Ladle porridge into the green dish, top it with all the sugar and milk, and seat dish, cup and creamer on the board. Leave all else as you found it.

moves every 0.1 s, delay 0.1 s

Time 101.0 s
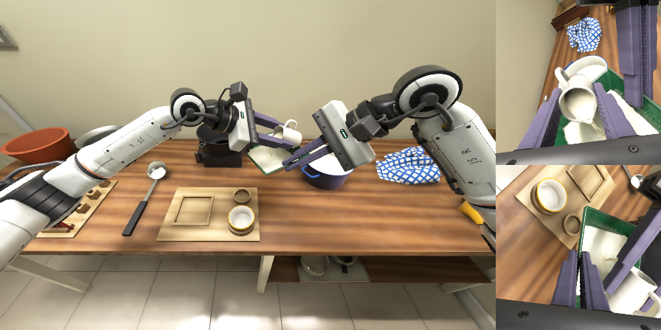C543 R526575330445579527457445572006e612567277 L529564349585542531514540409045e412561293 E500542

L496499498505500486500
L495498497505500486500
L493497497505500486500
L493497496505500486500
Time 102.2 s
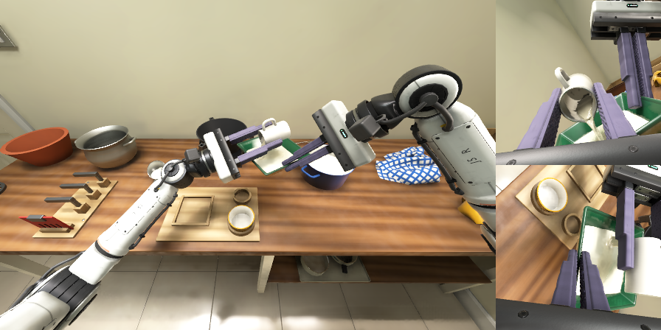C543 R526575330445579527457445572006e612567277 L519558345591474533542542419045e415599266 E500542

L496495498503500494500
L498497499
L500499499500500499500
hold
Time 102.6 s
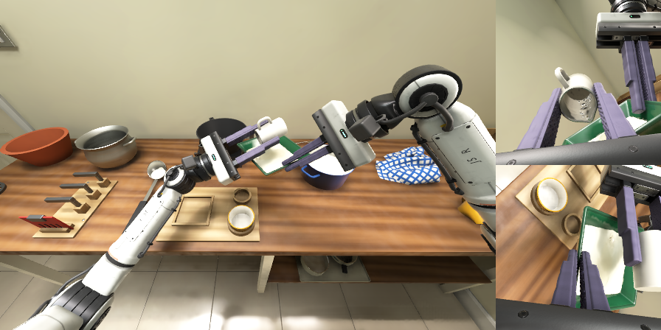C543 R526575330445579527457445572006e612567277 L517556344588465532545541421045e422605261 E500542

hold
hold
hold
hold
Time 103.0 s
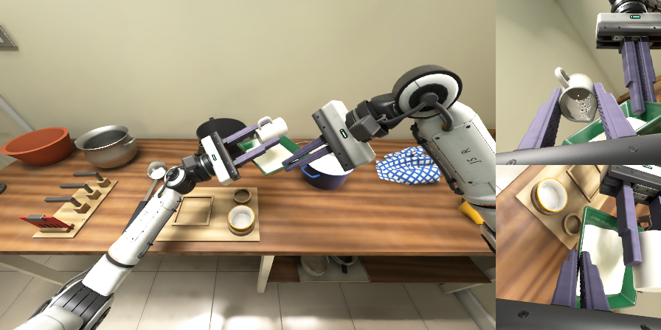C543 R526575330445579527457445572006e612567277 L518556344588465532545541421045e422605261 E500542

L499499499
hold
hold
hold
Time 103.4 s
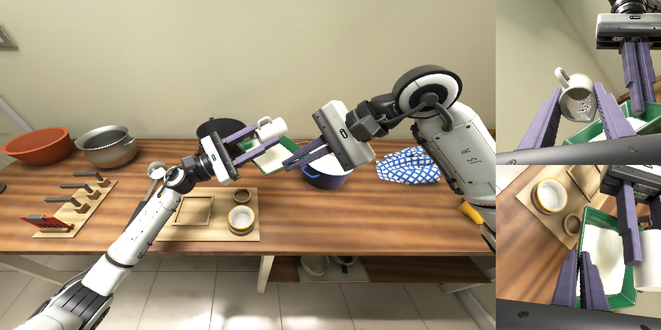C543 R526575330445579527457445572006e612567277 L517556344588465532545541421045e422605261 E500542

hold
hold
hold
hold
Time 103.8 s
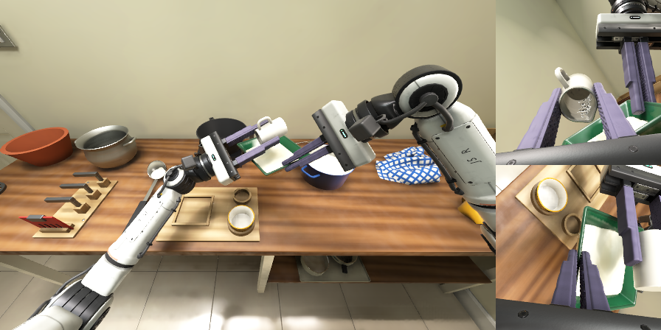C543 R526575330445579527457445572006e612567277 L517556344588465532545541421045e421605261 E500542

hold
hold
hold
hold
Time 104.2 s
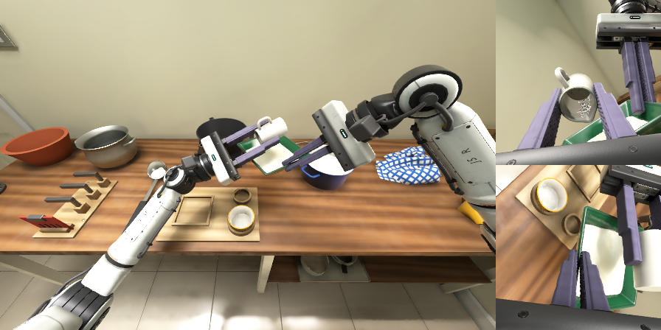C543 R526575330445579527457445572006e612567277 L517556344588465532545541421045e421605261 E500542

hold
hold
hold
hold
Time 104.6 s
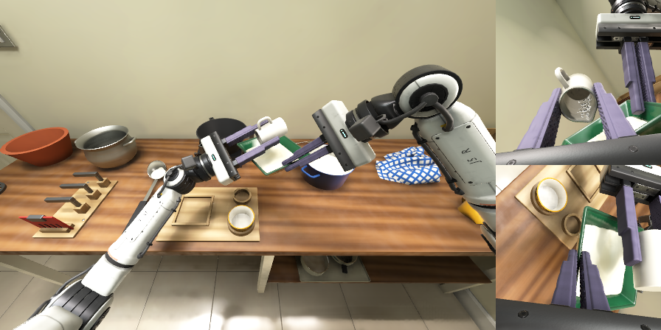C543 R526575330445579527457445572006e612567277 L517556344588465532545541421045e421605261 E500542

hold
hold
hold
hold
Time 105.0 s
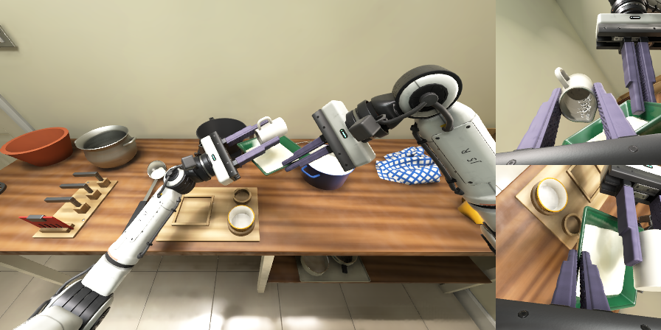C543 R526575330445579527457445572006e612567277 L517556344588465532545541421045e421605261 E500542

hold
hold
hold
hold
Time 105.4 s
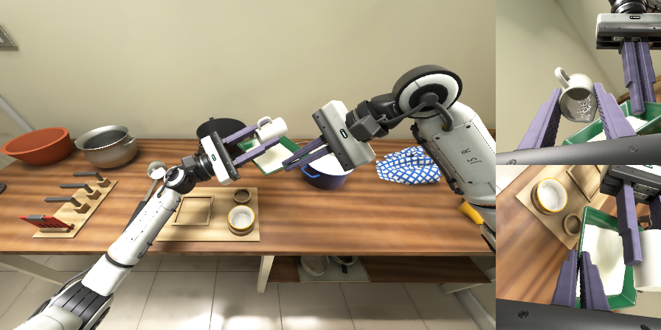C543 R526575330445579527457445572006e612567277 L517556344588465532545541421045e421605261 E500542

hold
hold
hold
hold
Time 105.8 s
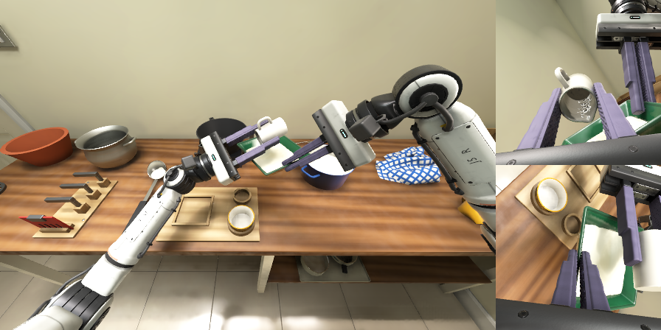C543 R526575330445579527457445572006e612567277 L517556344588465532545541421045e421605261 E500542

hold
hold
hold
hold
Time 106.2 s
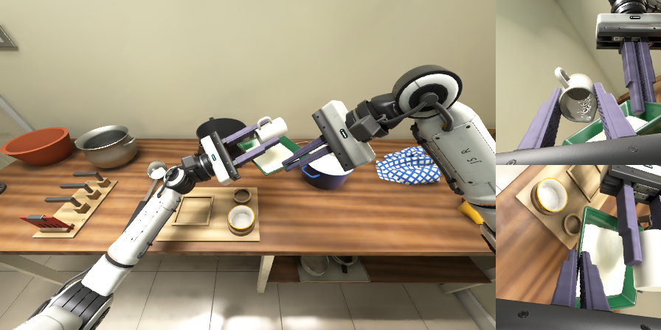C543 R526575330445579527457445572006e612567277 L517556344588465532545541421045e421605261 E500542

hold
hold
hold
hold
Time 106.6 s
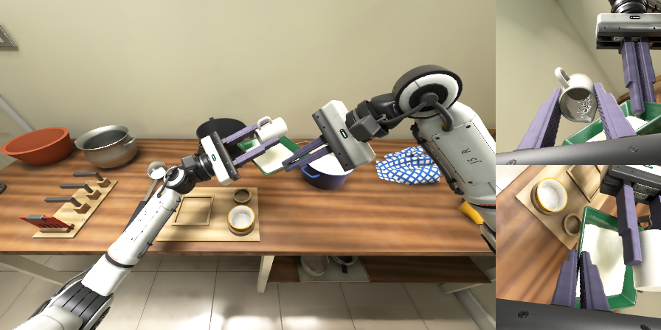C543 R526575330445579527457445572006e612567277 L517556344588465532545541421045e421605261 E500542

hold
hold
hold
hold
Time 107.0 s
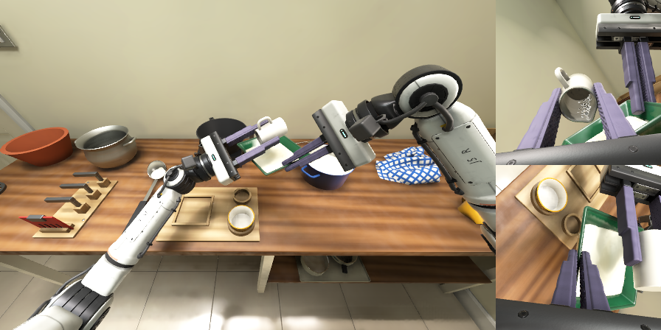C543 R526575330445579527457445572006e612567277 L517556344588465532545541421045e421605261 E500542

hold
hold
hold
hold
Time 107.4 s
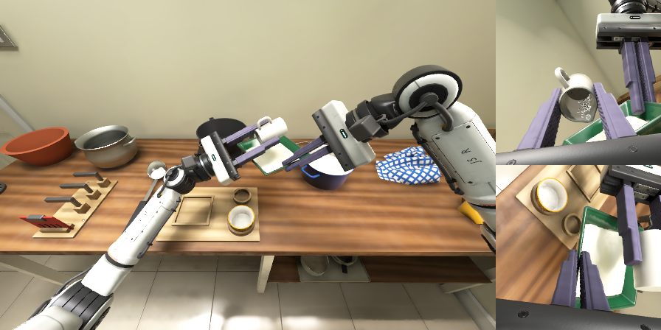C543 R526575330445579527457445572006e612567277 L517556344588465532545541421045e421605261 E500542

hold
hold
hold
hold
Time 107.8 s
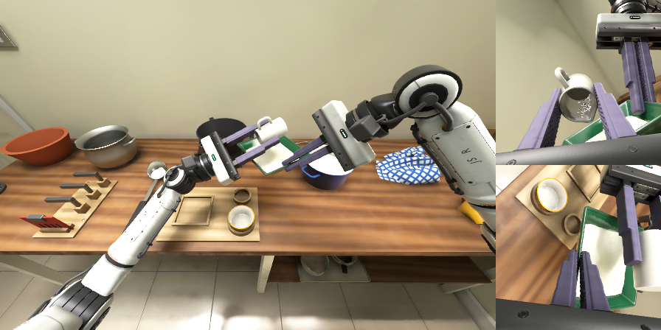C543 R526575330445579527457445572006e612567277 L517556344588465532545541421045e421605261 E500542

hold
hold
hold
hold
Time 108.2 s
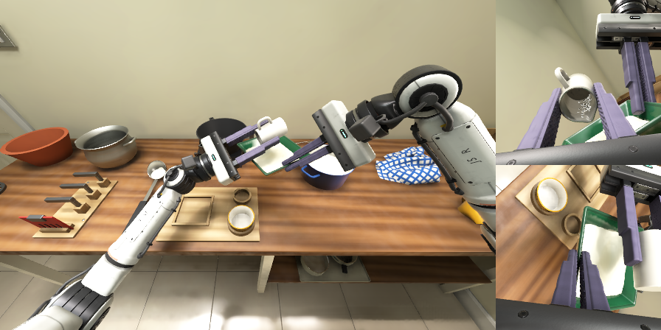C543 R526575330445579527457445572006e612567277 L517556344588465532545541421045e421605261 E500542

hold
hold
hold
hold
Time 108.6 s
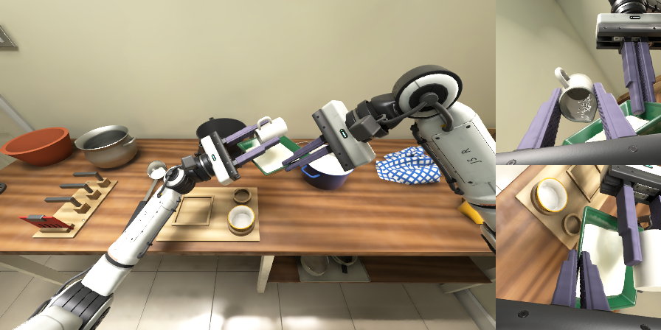C543 R526575330445579527457445572006e612567277 L517556344588465532545541421045e421605261 E500542

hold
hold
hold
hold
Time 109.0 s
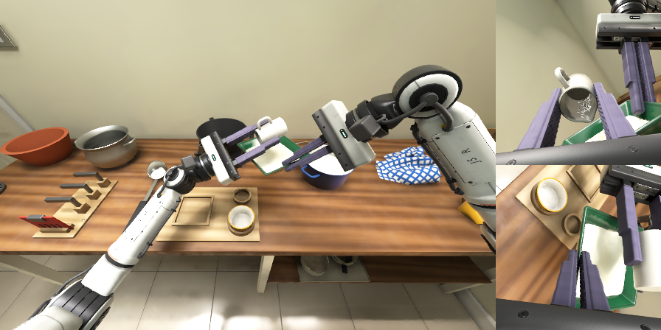C543 R526575330445579527457445572006e612567277 L517556344588465532545541421045e421605261 E500542

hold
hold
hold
R503499502502503501500 L501499500500500502500
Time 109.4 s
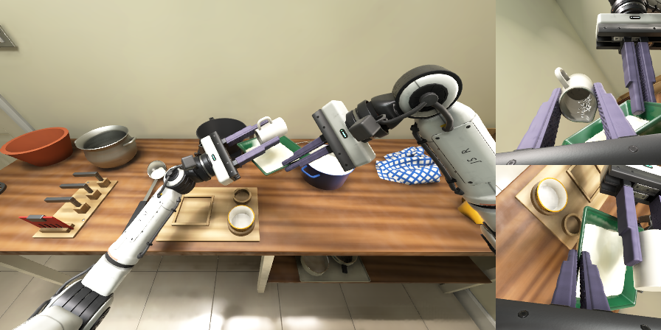C543 R526575330445579527457445572006e612567277 L517556344588465532545541421045e421605261 E500542

R507501506502506501500 L502498500499500504500
R513505512501509502500 L503497500497500508500
R519508517501512502500 L504498500496500512500
R525510522502516501500e505505489 L505497501495500515500
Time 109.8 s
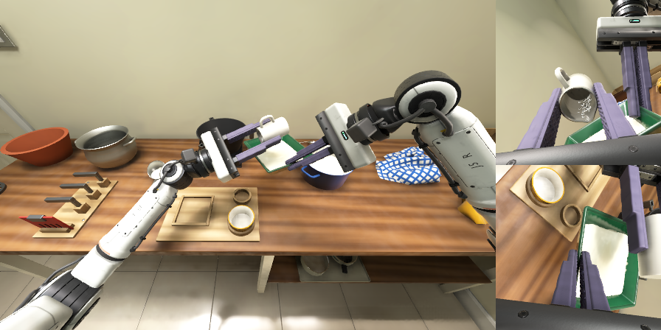C543 R530577334447579532465445576006e614568275 L519556344591474533541542419045e417601265 E500542

R527511523502517501500e505504489 L505497501494500517500
R525510522502516501500 L504497501494500518500
R523509519502514501500 L503498501494500517500
R516506513502510501500 L503498501493500517500
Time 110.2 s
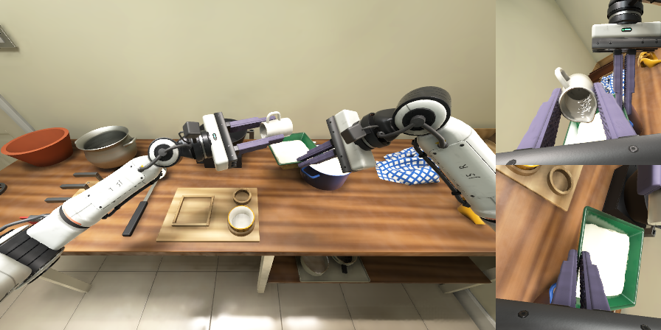C543 R541584344457579544485445583006e616570271 L521555345594501534530545416045e401580277 E500542

R510502508502507501500 L502498501493500517500
R505499503 L500500500494500517500
L498504499494500517500
R500497500 L495509498494500518500
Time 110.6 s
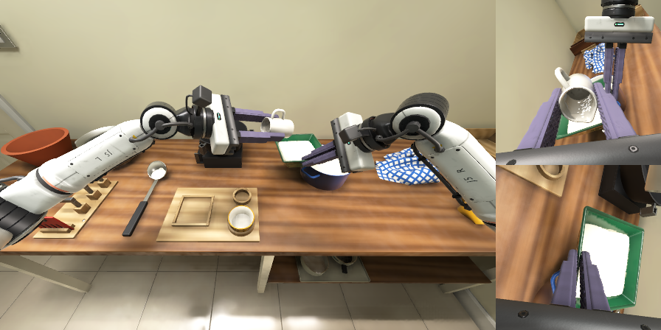C543 R545586347461579548493446584006e617571269 L521555345590528533519543412045e399563285 E500542

L491514497494500518500
R499497500502500500500 L488519497495500517500
L486522496495501517500
L485522496494501518500
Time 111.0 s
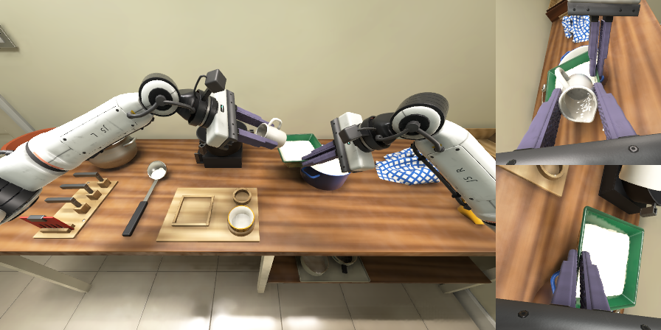C543 R545586347461579548493446584006e617571269 L517563344579553530508539408045e401552290 E500542

R501497500503500500500 L485523496494501518500
L487523496495501517500
L487524496495501517500
L486524497495501518500
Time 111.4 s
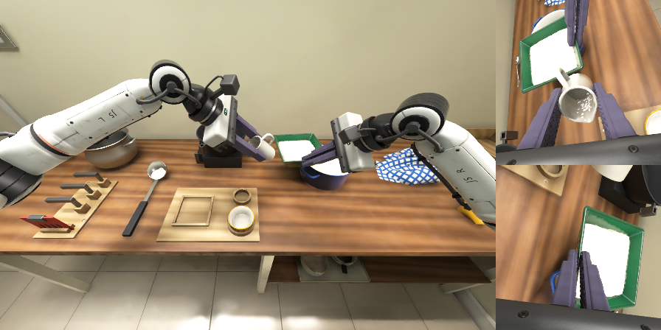C543 R545585347461579548492445583006e617571269 L511573343563575523497531405045e405546293 E500542

L487523497495501518500
L488524496495501518500
L487524496495501518500
L487524497495501518500
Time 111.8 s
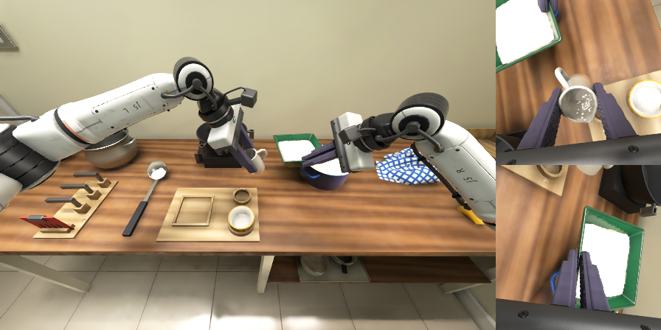C543 R545585347461579548492445583006e617571269 L505584342540590515489521403045e413541296 E500542

L487525497495501517500
L488526496495500517500
L488525496495500517500
L489523497496501516500
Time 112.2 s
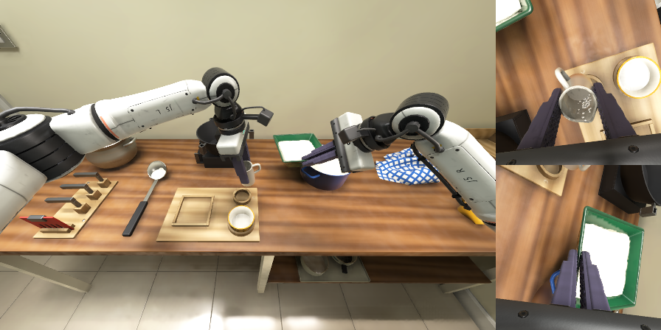C543 R545585347461579548492445583006e618571269 L500595340515599507484509402045e422538299 E500542

L490519498497501514500
L493514498497500510500
L496508498498500506500
L498504499
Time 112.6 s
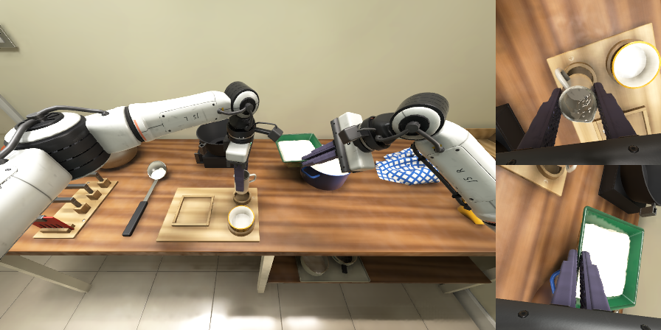C543 R545585347461579548492445583006e617571269 L496603340497600501482501402045e432538301 E500542

hold
L500500499500500500500
L500499499
hold
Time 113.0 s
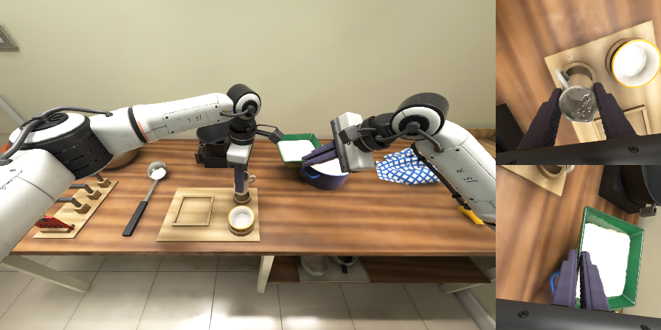C543 R545585347461579548492445583006e617571269 L496603339496600501482500402045e433539301 E500542

hold
hold
hold
hold
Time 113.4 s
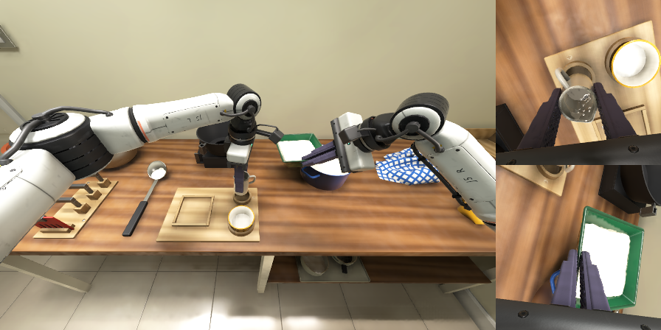C543 R545585347461579548492445583006e617571269 L496603339496600501482500402045e433539301 E500542

hold
hold
hold
hold
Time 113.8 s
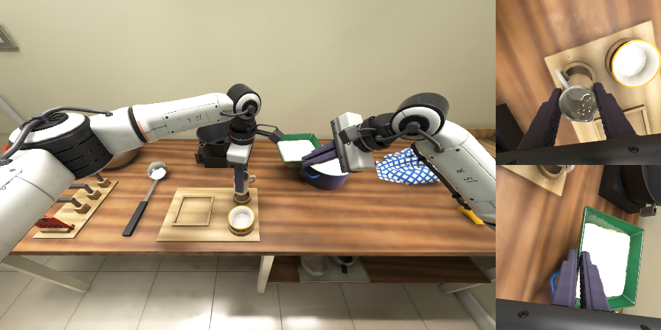C543 R545585347461579548492445583006e617571269 L496603339496600501482500402045e433539301 E500542

hold
hold
hold
hold
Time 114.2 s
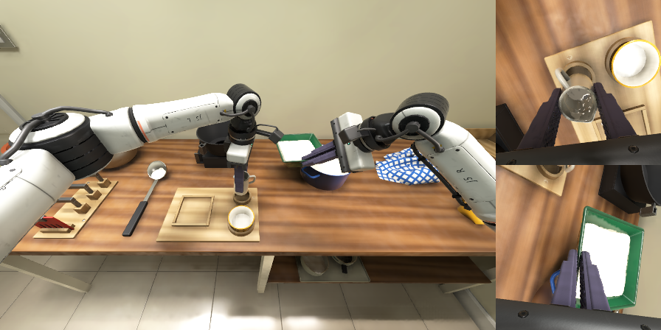C543 R545585347461579548492445583006e617571269 L496603339496600501482500402045e433539301 E500542

hold
hold
hold
hold
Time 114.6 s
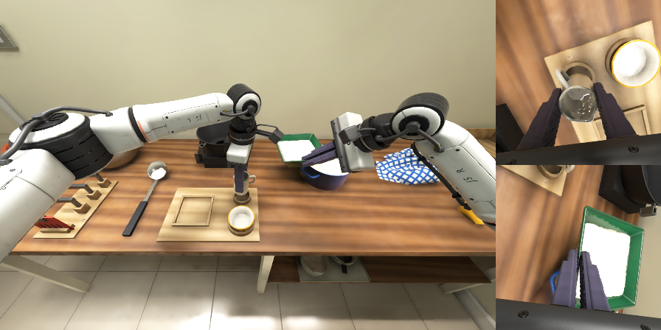C543 R545585347461579548492445583006e617571269 L496603339496600501482500402045e433539301 E500542

L500503500
L501506500
L501510499500501500500
L500513499
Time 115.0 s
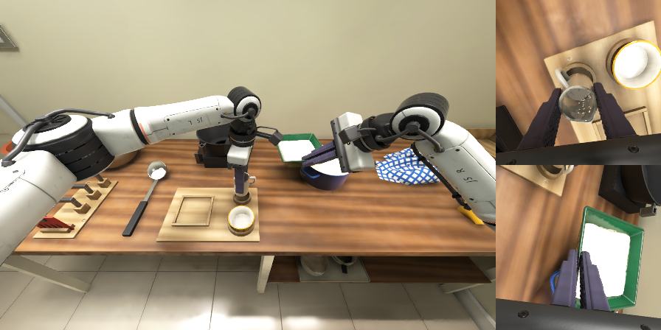C543 R545585347461579548492445583006e617571269 L496605339496600501481500402045e434539301 E500542

L500514499
L500514500
L500512499
L500509499
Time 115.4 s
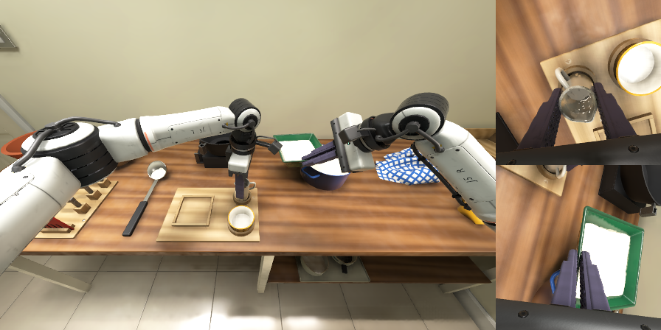C543 R545585347461579548492445583006e617571269 L496612339496600501481500402045e434542301 E500542

L499506500
L499504500
L499501500500500501500
hold
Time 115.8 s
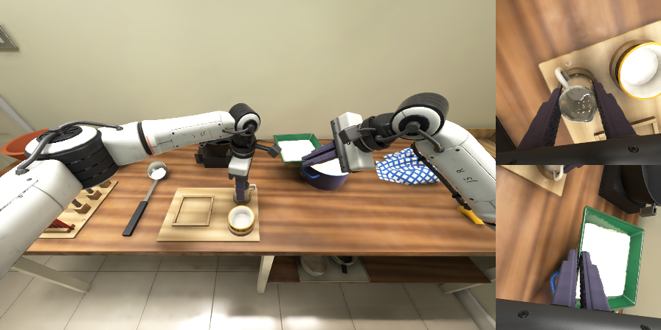C543 R545585347461579548492445583006e617571269 L496614339496600501481500402045e433544301 E500542

hold
hold
hold
hold
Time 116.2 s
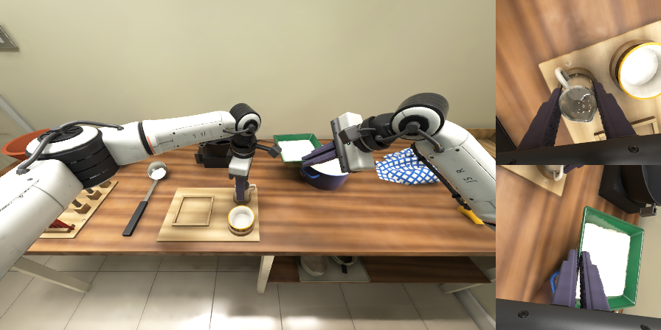C543 R545585347461579548492445583006e617571269 L496614339496600501481500402045e434544301 E500542

hold
hold
hold
hold
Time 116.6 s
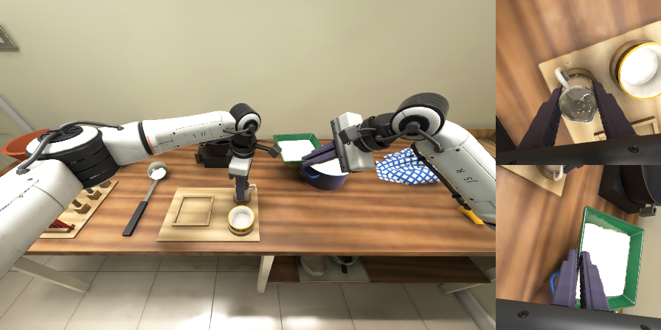C543 R545585347461578548492445583006e617571269 L496614339496600501481500402045e434544301 E500542

hold
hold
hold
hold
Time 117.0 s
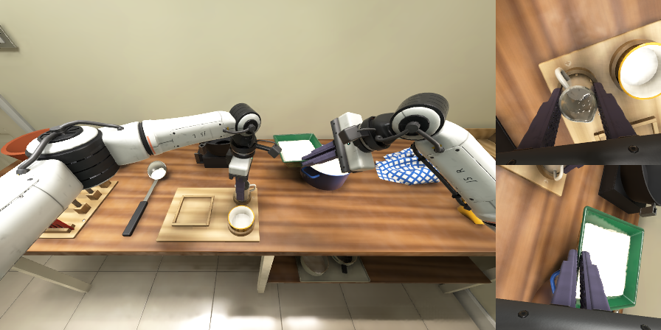C543 R545585347461579548492445583006e617571269 L496614339496600501481500402045e434544301 E500542

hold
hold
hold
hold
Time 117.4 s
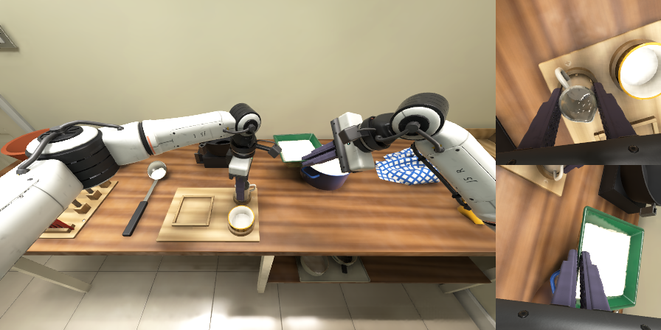C543 R545585347461579548492445583006e617571269 L496614339496600501481500402045e434544301 E500542

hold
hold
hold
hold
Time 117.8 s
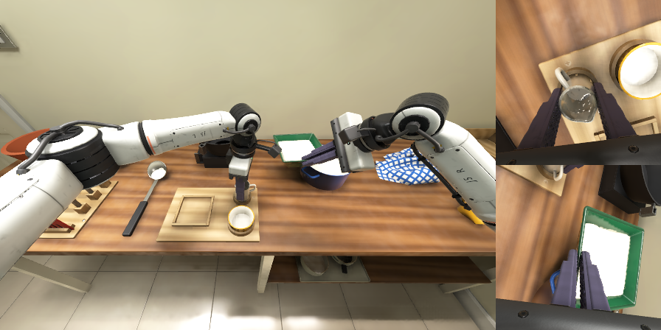C543 R545585347461578548492445583006e617571269 L496614339496600501481500402045e434544301 E500542

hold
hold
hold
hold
